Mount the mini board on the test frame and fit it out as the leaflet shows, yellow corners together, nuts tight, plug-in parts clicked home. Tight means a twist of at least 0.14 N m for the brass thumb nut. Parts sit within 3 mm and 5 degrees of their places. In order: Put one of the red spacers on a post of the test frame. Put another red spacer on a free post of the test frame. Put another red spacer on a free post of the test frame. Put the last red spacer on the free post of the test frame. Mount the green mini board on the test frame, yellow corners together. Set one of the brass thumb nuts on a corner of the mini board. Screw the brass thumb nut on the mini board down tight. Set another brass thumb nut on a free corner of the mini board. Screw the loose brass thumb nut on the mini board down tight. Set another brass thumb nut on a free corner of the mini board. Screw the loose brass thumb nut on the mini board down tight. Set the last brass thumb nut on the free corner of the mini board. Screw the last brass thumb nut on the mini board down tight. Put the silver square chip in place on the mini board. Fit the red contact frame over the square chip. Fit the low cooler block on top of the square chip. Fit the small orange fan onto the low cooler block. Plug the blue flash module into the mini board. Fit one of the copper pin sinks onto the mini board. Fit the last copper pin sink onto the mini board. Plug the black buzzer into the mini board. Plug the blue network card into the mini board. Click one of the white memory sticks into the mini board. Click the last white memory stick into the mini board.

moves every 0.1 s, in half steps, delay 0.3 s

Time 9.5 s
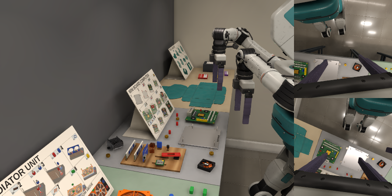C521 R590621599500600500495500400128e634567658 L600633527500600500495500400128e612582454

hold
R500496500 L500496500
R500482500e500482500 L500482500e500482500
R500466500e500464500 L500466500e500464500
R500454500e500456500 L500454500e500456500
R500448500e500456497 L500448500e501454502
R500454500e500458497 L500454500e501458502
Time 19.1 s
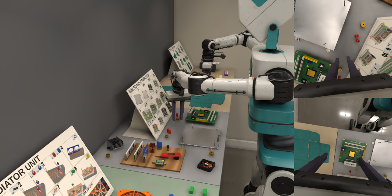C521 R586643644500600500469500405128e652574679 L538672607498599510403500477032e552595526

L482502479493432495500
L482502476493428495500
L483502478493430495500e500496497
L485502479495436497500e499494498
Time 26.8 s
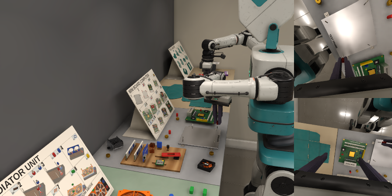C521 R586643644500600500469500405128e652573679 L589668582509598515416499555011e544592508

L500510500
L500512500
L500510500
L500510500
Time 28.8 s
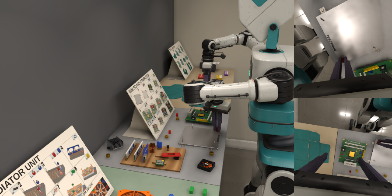C521 R586643644500600500469500405128e652573679 L589678582510598515416500555011e545598509

hold
hold
hold
L500500500500500500510
L500500500500500500509
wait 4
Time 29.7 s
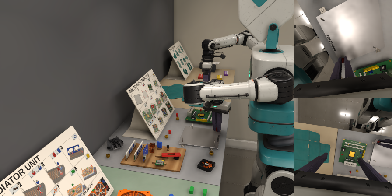C521 R586643644500600500469500405128e652573679 L589678582510598515416500555011e545598509

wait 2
L500476500
L496452501498498501512
L476444502497488500500
L453448501495472497500
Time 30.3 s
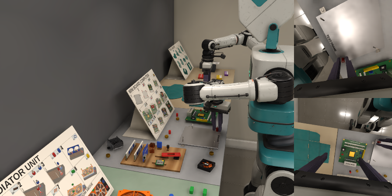C521 R586643644500600500469500405128e652573679 L589674582510598515416500555020e545597508

L429468501490446495500
L413492501488426495500
L406502502488418495500e497490487
L406502502487416498500
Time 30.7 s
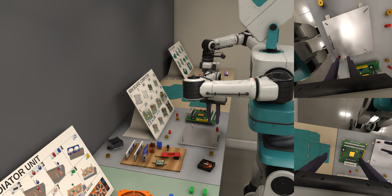C521 R586643644500600500469500405128e652573679 L579666582508599513406504534032e543591505

L406500502489416499500
L406502502489416499500
L406502502490416501500
L408500503491416502500
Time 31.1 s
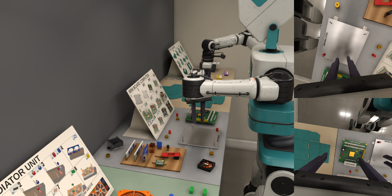C521 R586643644500600500469500405128e652573679 L559666583505600507405507470032e543590504

L409500502493418504500e504492520
L413504501493424504500e506490522
L426512500495444504500
L446522502498468504500
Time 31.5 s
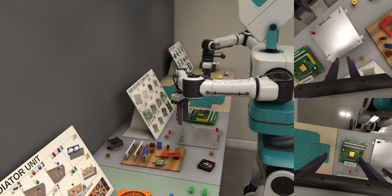C521 R586643644500600500469500405128e652573679 L538666583502600502442503419032e544589507

L469528501500486503500
L487528500
L496516501
hold
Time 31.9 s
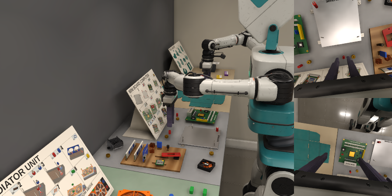C521 R586643644500600500469500405128e653574679 L526670583500600500469500405032e545591511

L500500500
hold
hold
hold
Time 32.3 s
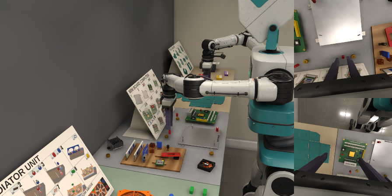C521 R586643644500600500469500405128e652574679 L525673583499600500468500405032e545593511

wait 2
L502510499
L503522497
L502528499
L500528500500498497500
L501524502
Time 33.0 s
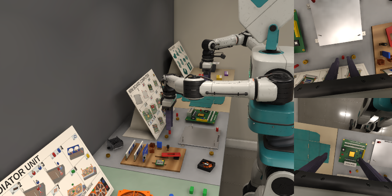C521 R586643644500600500469500405128e652574679 L526675583499600500468500405032e545594511

L501518502500500500500
L502510499
hold
hold
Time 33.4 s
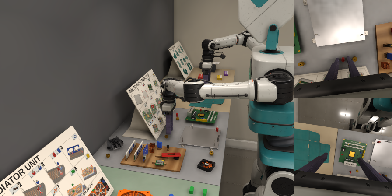C521 R586643644500600500469500405128e652574679 L526680583501600500469500405032e546597512

hold
L498500501500500500468
hold
hold
L500500500501500502500
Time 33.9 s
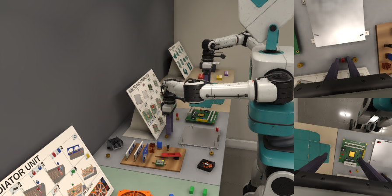C521 R586643644500600500469500405128e652574679 L525681582500600500469500405032e546597512

hold
hold
hold
hold
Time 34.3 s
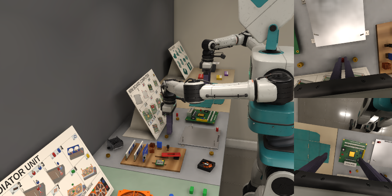C521 R586643644500600500469500405128e652574679 L526681583500600500469500405011e545597512

L500476500
L503454497500502500500
L521442485499514498500e492462472
L542444469499528498500e487460461
L559462455500552500500e486472444
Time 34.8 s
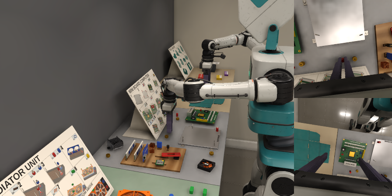C521 R586643644500600500469500405128e652574679 L526675582499600500468500405011e545595510

L570484447499574498500e487484440
L574490444499584498500
L575492443499586498500
L576492445499586498500
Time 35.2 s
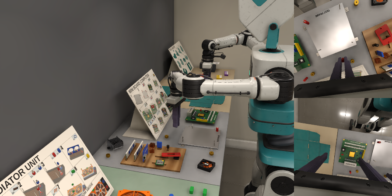C521 R586643644500600500469500405128e652573679 L538667574499600501435500424011e542588499

L575490446497586497500
L574490444497586497500e500488460
L574492444499586498500e501488465
L572492446499584498500e502490469
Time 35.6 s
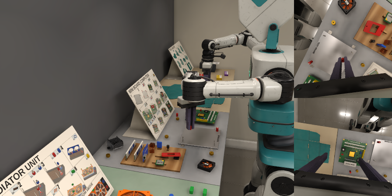C521 R586643644500600500469500405128e653573679 L554665561500600501402500479011e541587488

L569494448499578498500e503492476
L558504457499556498500
L545516466499534498500
L526526481499516498500
